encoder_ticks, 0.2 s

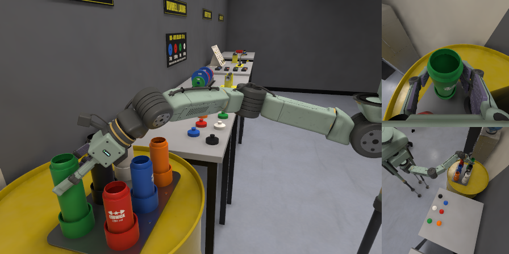R joints -10 101 -86 69 65 -55 -136, 805 581 148, 57 57 -59, 71 -71 0, 64. Torso joints 617. Base. Camera 342 811 452, 48 -79 -39, -85 -52 0
1933,3203,1070,2828,2788,1427,495,64,617,0,0,2048

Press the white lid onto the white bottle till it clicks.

1930,3204,1071,2823,2790,1426,492,78,617,0,0,2048
